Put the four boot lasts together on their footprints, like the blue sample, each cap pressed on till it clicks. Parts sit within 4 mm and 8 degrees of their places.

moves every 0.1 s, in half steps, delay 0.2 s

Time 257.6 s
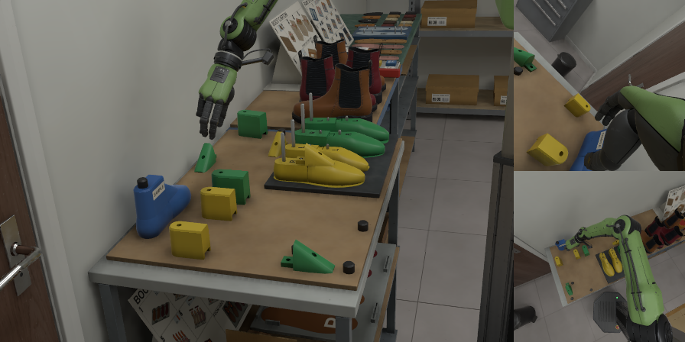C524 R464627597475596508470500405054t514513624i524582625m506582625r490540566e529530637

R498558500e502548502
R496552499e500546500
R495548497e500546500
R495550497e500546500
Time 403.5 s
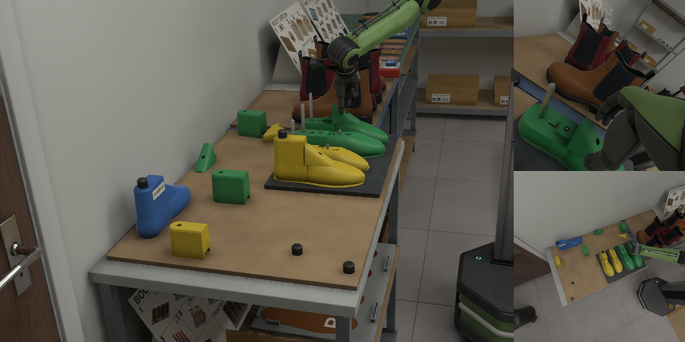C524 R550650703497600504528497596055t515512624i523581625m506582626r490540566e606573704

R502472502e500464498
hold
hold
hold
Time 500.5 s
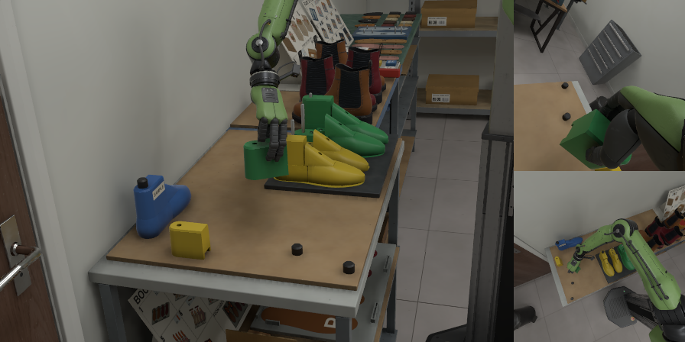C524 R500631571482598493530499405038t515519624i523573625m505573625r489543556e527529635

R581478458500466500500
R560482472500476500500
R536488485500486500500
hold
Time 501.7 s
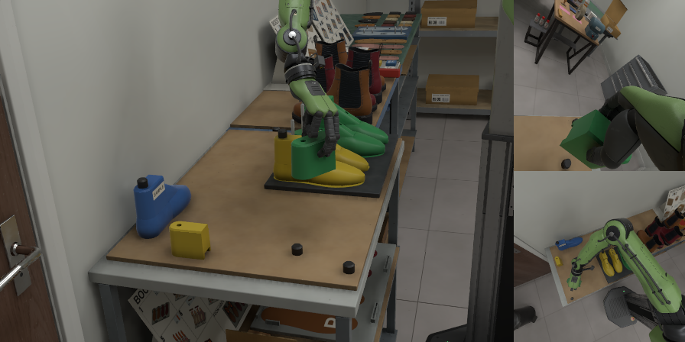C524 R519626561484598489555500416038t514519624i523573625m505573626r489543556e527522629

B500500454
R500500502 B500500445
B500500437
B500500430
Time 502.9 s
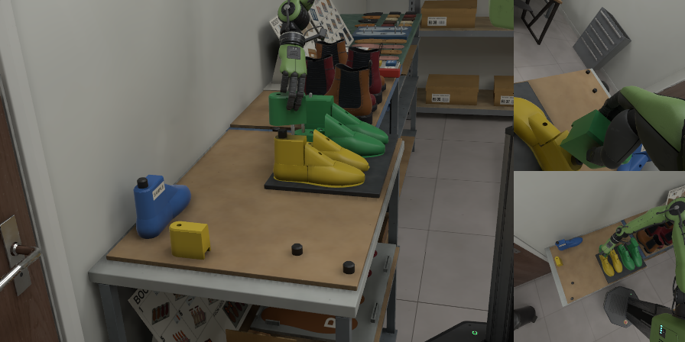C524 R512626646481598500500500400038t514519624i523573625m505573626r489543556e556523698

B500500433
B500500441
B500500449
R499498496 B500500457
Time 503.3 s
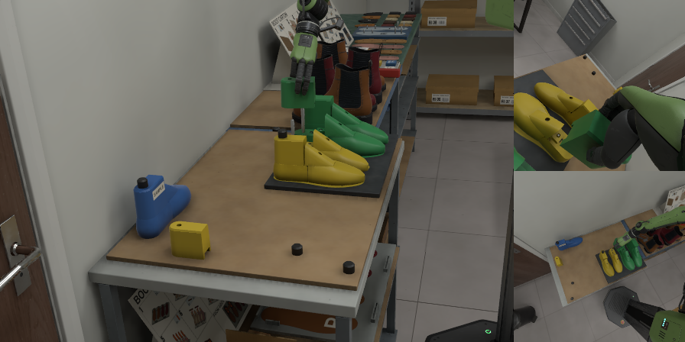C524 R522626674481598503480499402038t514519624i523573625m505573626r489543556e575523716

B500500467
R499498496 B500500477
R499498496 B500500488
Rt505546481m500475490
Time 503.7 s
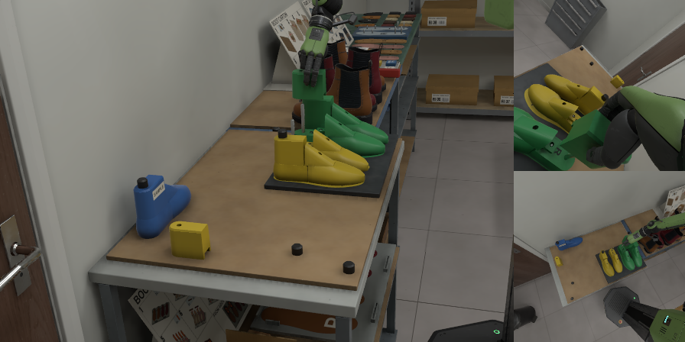C524 R528626687481598506470500405038t514519624i523573625m505573626r489543556e586523724

R499498496
hold
hold
hold
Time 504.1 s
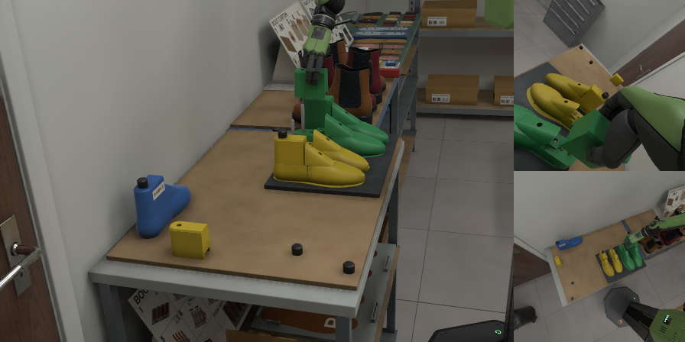C524 R529626688481598506469500405038t514519624i523573625m506573626r489543556e586523724

R495484487
R489474476
R490478480
hold
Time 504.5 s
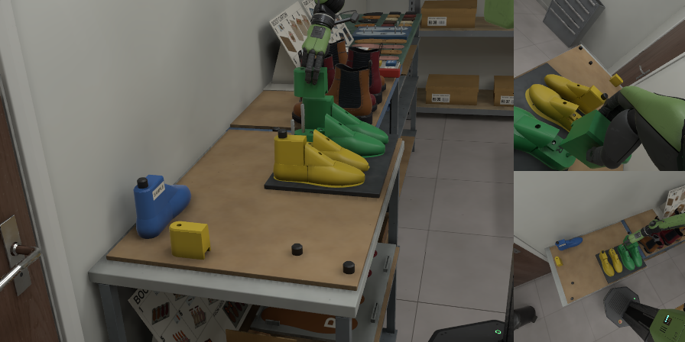C524 R528623685481598506469500405038t514519624i523573625m506573626r489543556e585520723

hold
hold
hold
hold
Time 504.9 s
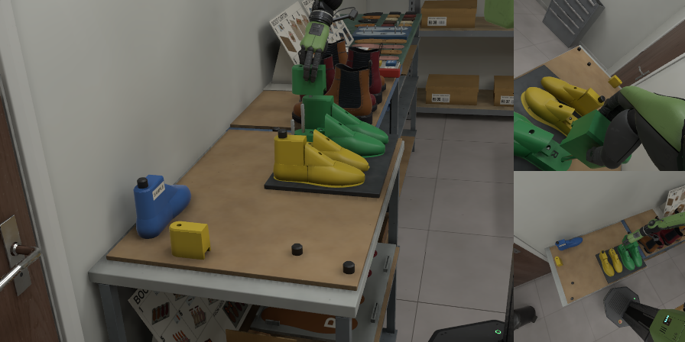C524 R527622684481598506469500405038t514519624i523573625m506573626r489543556e585519722

R499502496e502508500
R500516498t506546481e500520500
R500534498e500534500
R498546500e500544500
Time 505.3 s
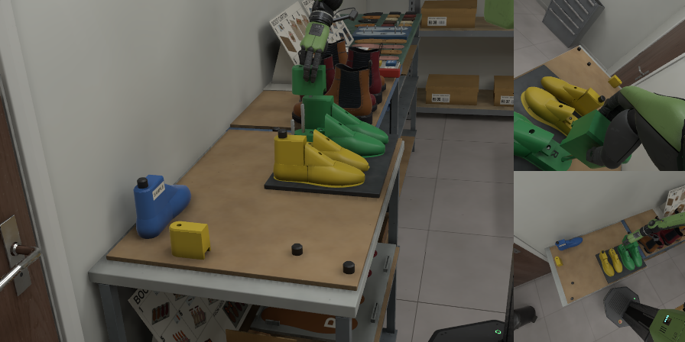C524 R527624684481598506469500405038t514519624i523573625m506573626r489543556e585521723

R498546498e500546500
R498538498e500542500
R500522498e500526500
Re500510500
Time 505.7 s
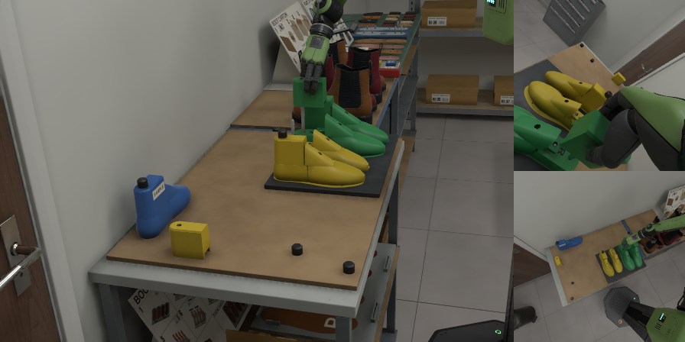C524 R527633684481598506469500405038t515519624i523573625m506573626r489543556e585531722

hold
hold
hold
R500500498
R500508498e500512500
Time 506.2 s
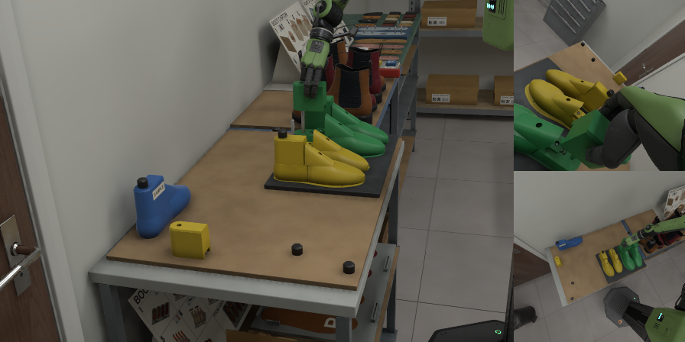C524 R527634684481598506469500405038t515519624i523573625m506573626r489543556e585531722

R500524498e500528500
R500542498e500542500
R498552498e500548500
R498554498e500548500
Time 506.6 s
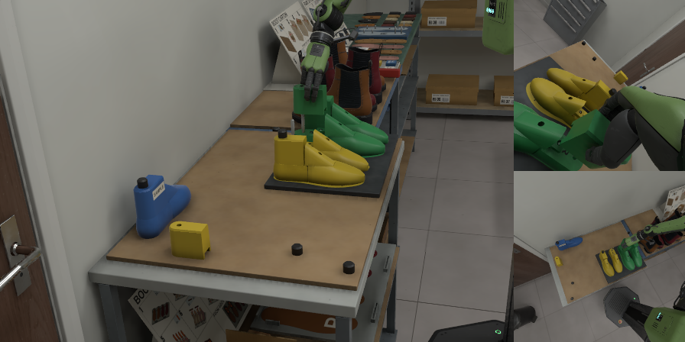C524 R527639684481598506469500405038t515519624i523573625m506573626r489543556e585536722

R498550498e500546500
R498542498498500500500e502546500
R498526498e502534500
hold
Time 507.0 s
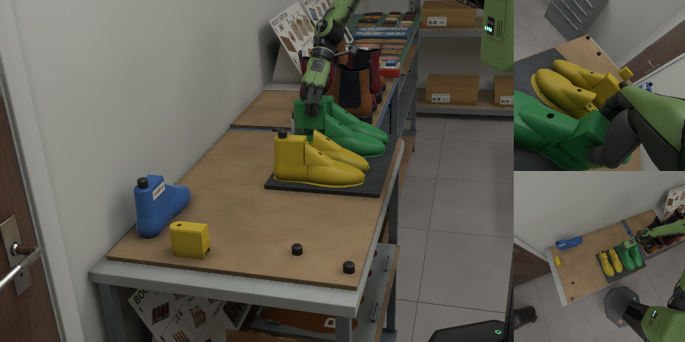C524 R527649684481598506469500405039t515519624i523573625m506573626r489543556e585547723

hold
hold
hold
hold
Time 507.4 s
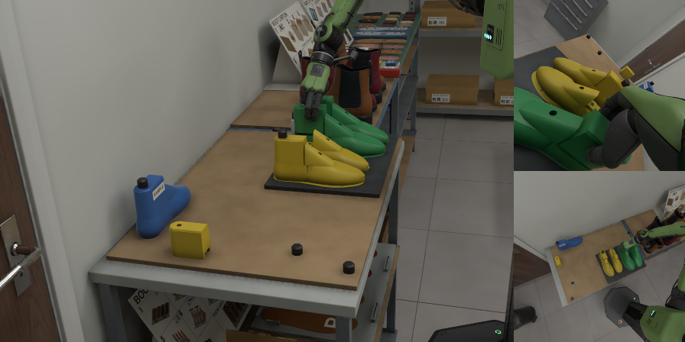C524 R527651684481598506469499405039t515519624i523573625m506573626r489543556e585548723

R502502500
R502508498e500510500
R500512498e500514500
R500510498e500512498
hold
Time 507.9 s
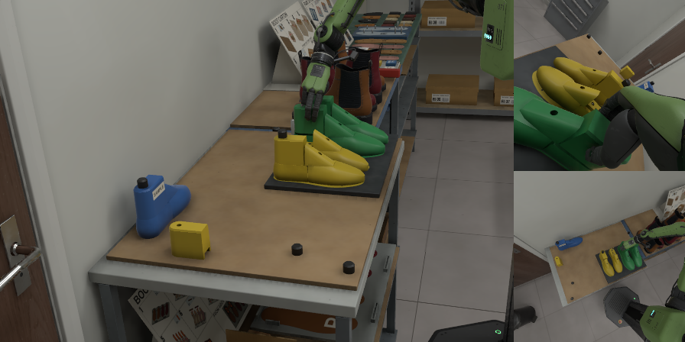C524 R527652684481598506469499405039t515519624i523573625m506573626r489543556e585550723

hold
R500502500t503543484i498477493m500478491
Rt501521496i499489498m500490497
Rt500499500i500501500m499500500
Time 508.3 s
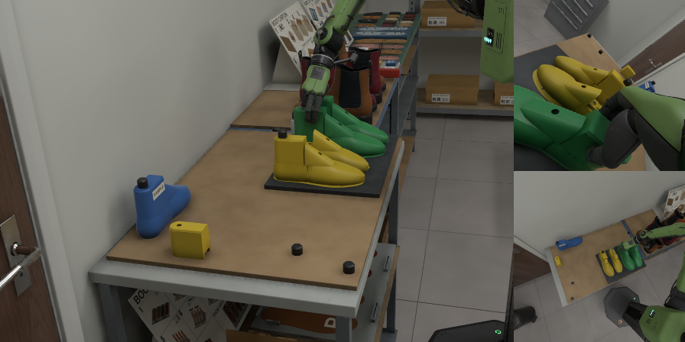C524 R527653684481598506469500405039t515519624i523573625m506573626r489543556e585550722

Rt500499500i500502500m499502500
Rt501498500i500503500m500503500
Rt501497500i500504500m500504500
Rt500491499i500509500m500509500r500499503
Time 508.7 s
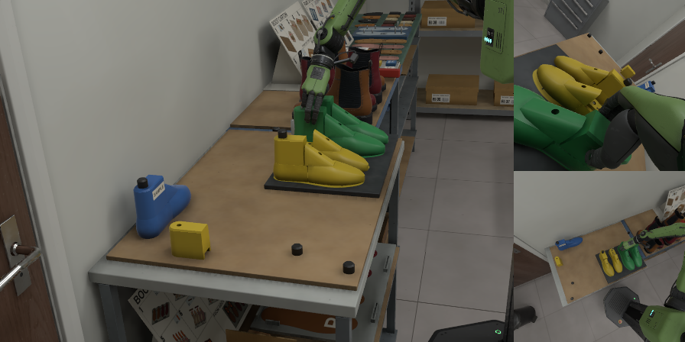C524 R527653684481598506469500405044t515516625i523575625m506575626r489543556e585550722

Ri500509500r500499505
Rt500496500i500505500r501499505
Rm500501500r501499506
Rt500502501r500499505
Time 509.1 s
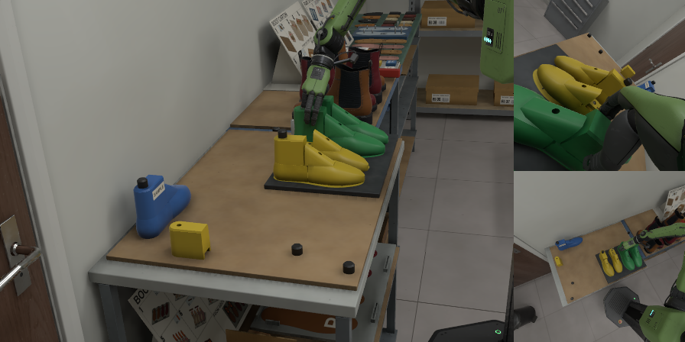C524 R527653684481598506469500405061t515508624i523584626m506584626r490542560e585550723

Rr500499504
Rt500501500
hold
hold
hold
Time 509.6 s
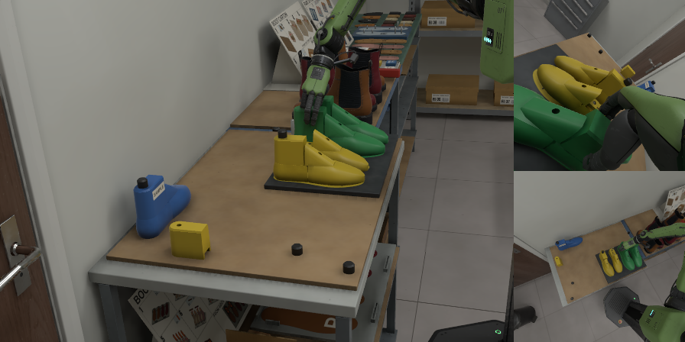C524 R527653684481598506469500405059t515510624i523584626m506584626r490540566e585550723

R500494500
R500480500e500480500
R500462500e500464500
R502450498e500454500
R502444500e500452500
R502448500e500452500
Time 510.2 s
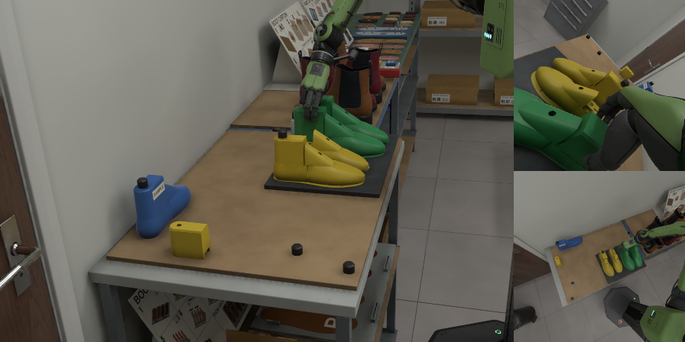C524 R527647684481598506469499405059t515510624i523584626m506584626r490540566e585544723

R502458502e500456500
R504474501e500470500
R502490500
hold
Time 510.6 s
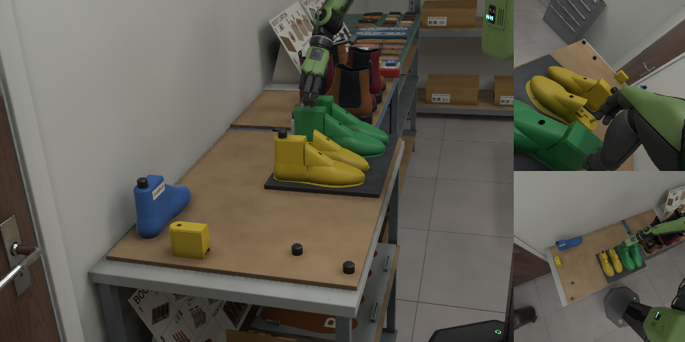C524 R527638684481598506469499405059t515510624i523584626m506584626r490540566e585535723

hold
hold
hold
B500500502
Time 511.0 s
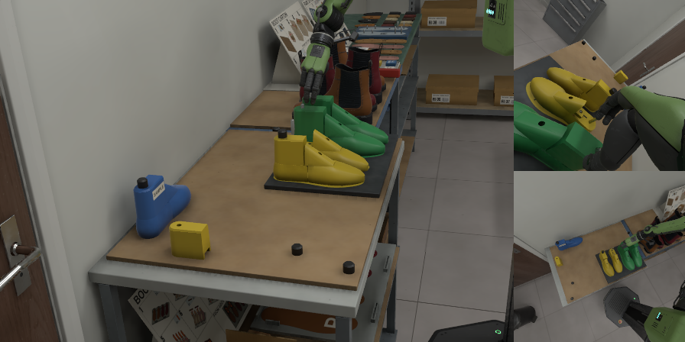C524 R527637684481598506469500405059t515510624i523584626m506584626r490540566e585535723

B500500508
B500500518
B500500529
B500500539
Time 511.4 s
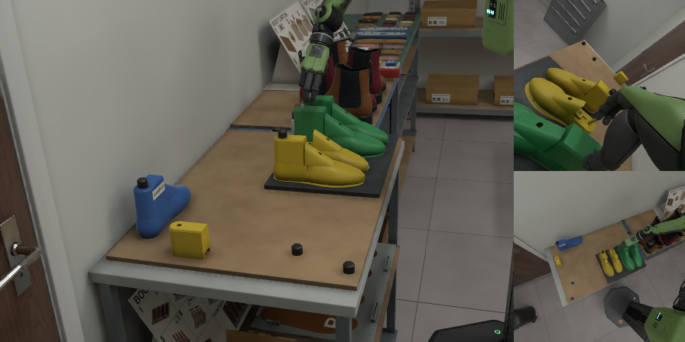C524 R526637682481598505471499404059t515510624i523584626m506584626r490540566e583535721

R499498496 B500500549
B500500557
B500500564
R500500498 B500500570
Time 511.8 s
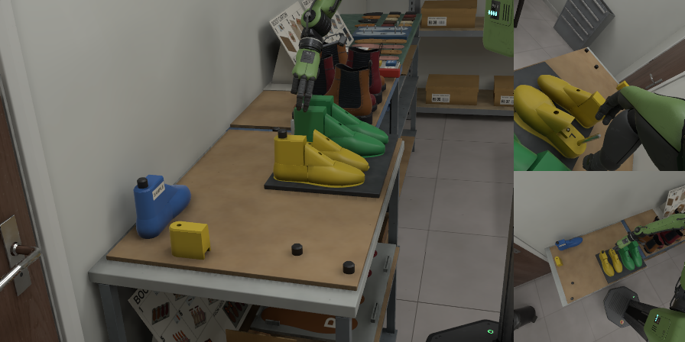C524 R518637663480598502484499401059t515510624i523584626m506584626r490540566e569535710

B500500575
B500500579
B500500582
B500500583
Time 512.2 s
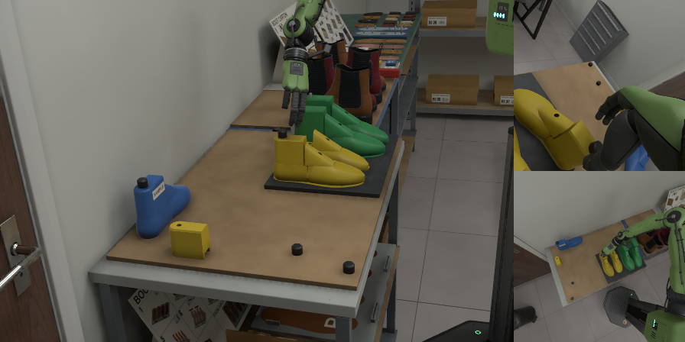C524 R511637632480598498506499400059t515510624i523584626m506584626r490540566e550534689

B500500584
B500500582
B500500579
B500500575
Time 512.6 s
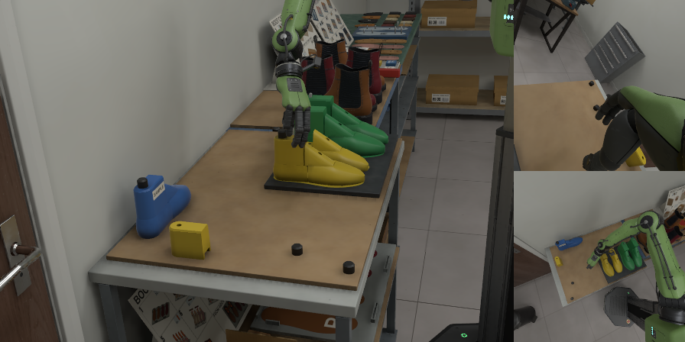C524 R511637597481598494530500404059t515510624i523584626m506584626r490540566e535534662

B500500570
B500500563
B500500555
B500500547
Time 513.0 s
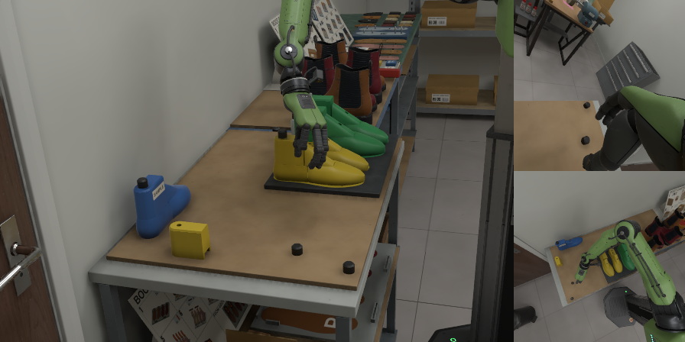C524 R517637567483598490549500413059t515510624i523584626m506584626r490540566e528534636

B500500537
B500500528
B500500517
R498500502 B500500507
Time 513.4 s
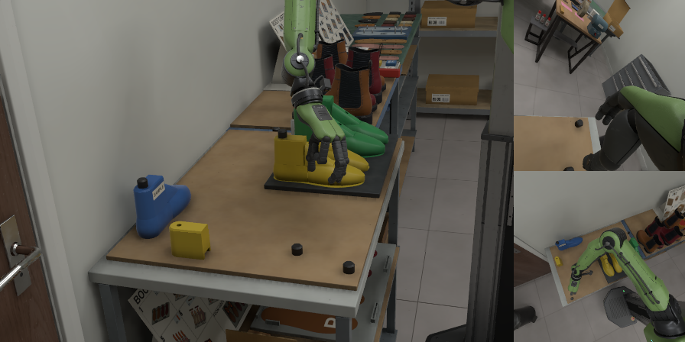C524 R524637552484598488558500419059t515510624i523584626m506584626r490540566e527534621

hold
hold
hold
hold
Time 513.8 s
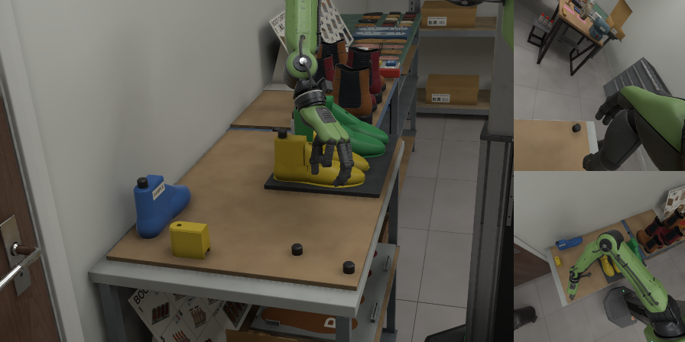C524 R524637550484598488560499420059t515510624i523584626m506584626r490540566e527535620

hold
R472502501502510502500t500503500i500499500m500498500
R440502504505520503500t500512499i500495500m500494499r500500498
R415500502507528505500t500504500i500498500m500498499r500500501
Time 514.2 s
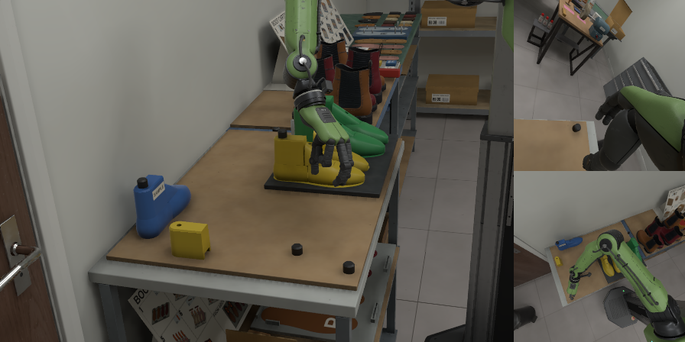C524 R522637550484598489557500418058t515510624i523584626m506583626r490540566e527535620

R403496503509534506500t500498500r500500501
R399492503507536507500
R399484503505536507500
R399478503503536507500
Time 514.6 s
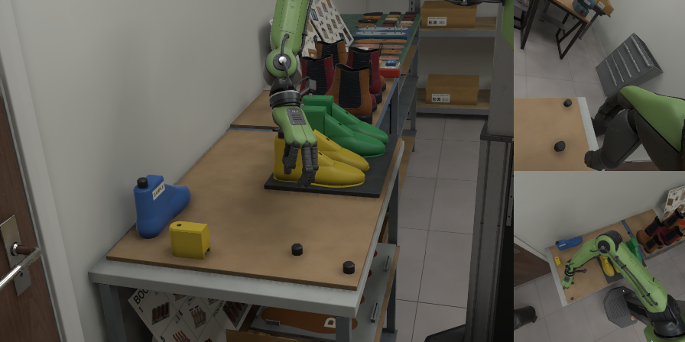C524 R503636552479598498537507407053t515513624i523581626m506581625r490540566e527534616

R399474503502538508500
R401470503500538510500
R401466505498536511500
R405458504498536509500
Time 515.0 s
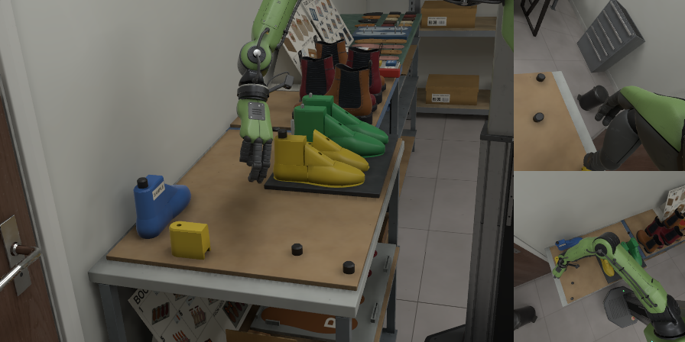C524 R481631553474596506510509401054t515512624i523582626m506581625r490540566e527534612

R407452504496536509500
R409448501494536511500
R414446500492534512500
R435454500492526510500
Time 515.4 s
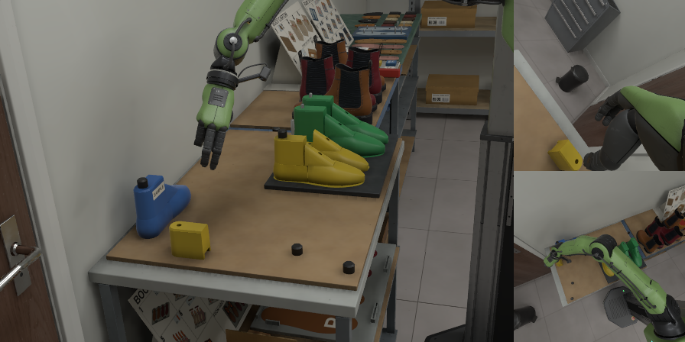C524 R459620554470595510481505402054t515512624i523582626m506581625r490540566e527534608

R457466500493516507500
R480482500497508505500
hold
hold
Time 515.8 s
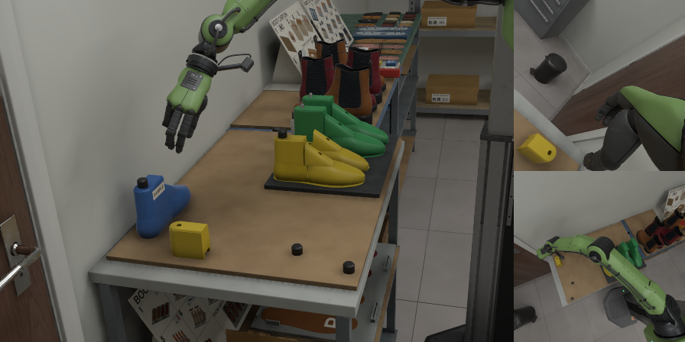C524 R451614554467594510470500404054t515512624i523582626m506581625r490540566e527534606

hold
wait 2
R500506500
R500514500e500516498
R500526500e500526498
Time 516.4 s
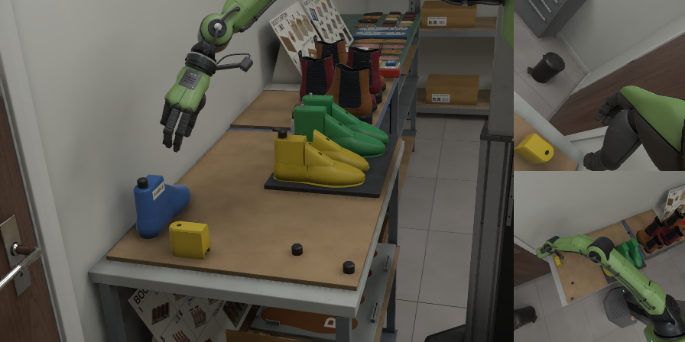C524 R451614554467594510470500404054t515512624i523582626m506581625r490540566e527535606

R500534500e500534498
R500544500e500542498
R500552500e499548496
R500556500e499550496
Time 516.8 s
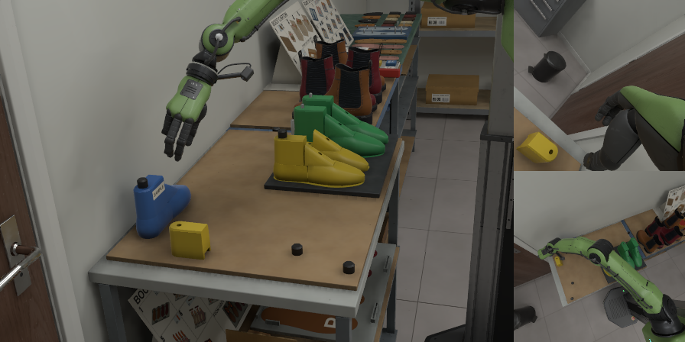C524 R451621554467594510470500405054t515512624i523582626m506581625r490540566e527542606

R500554498e499548496
R500548498e500546498
R500546498e500546498
R498546500e500546500
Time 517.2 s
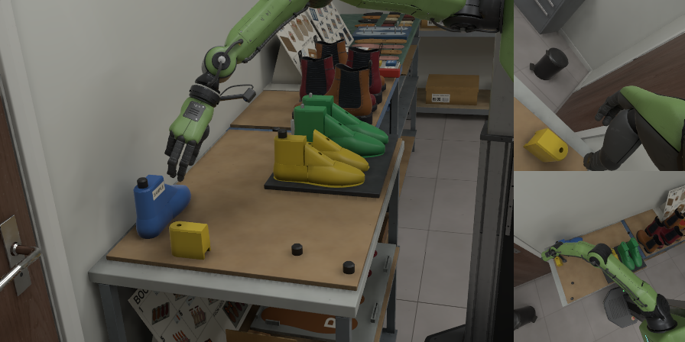C524 R451633554467594511470501405054t515512624i523582626m506581625r490540566e527552605

R498546500e500546498
R498546500e500546500
R500548498e500546498
R500548498e500546498
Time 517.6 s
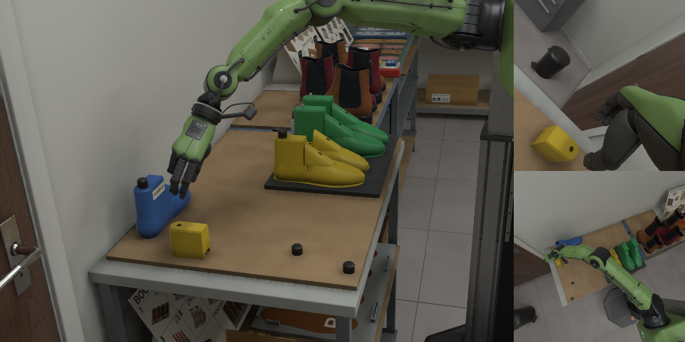C524 R451642554467594511470500405054t515512624i523582626m506581625r490540566e527562605

R500548498e500546498
R498548500e500546498
R498548500e500546498
R498548500e500546498
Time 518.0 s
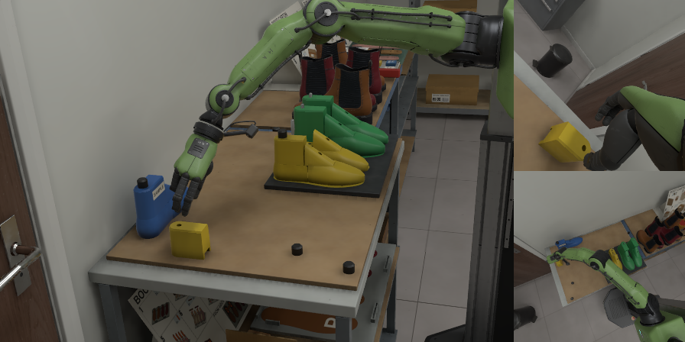C524 R451653554467594511470500405054t515512624i523582626m506581625r490540566e527572605

R500548498e500546498
R500546498e500546500
R500544498e500546500
R498540500e500544500
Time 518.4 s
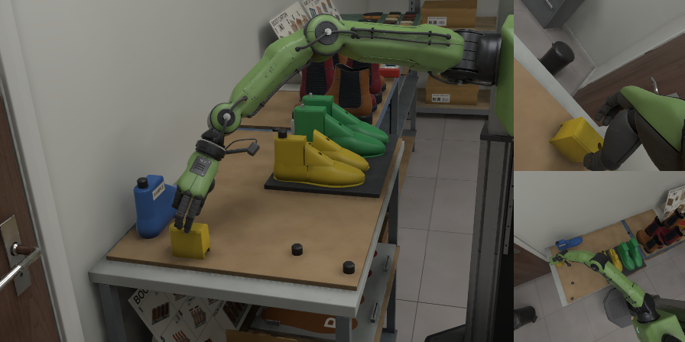C524 R451663554467594511470500405054t515512624i523582626m506581625r490540566e527582605

R498534500e500542502
R500524500e500530502
R502512500e500514500
hold
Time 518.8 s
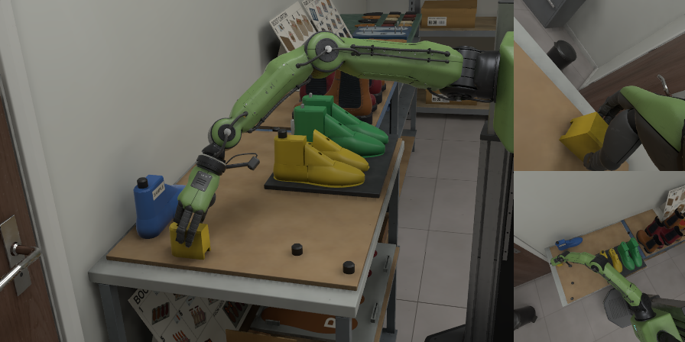C524 R451670554467594510470500404054t515512624i523582626m506581625r490540566e527591606

hold
Rt500505500i500495500m500496501
R500502500
Rt500505500i500495500m500495500
